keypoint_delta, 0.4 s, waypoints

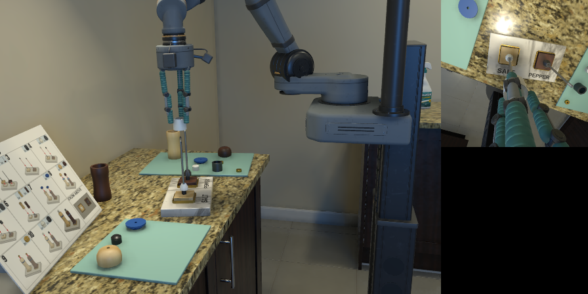R -124 241 1182, 0 100 0, -79 0 62, 35. Base. Camera 512, -1 27 96, 100 4 0

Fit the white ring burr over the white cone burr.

R499635499493500505508500493 B500500500
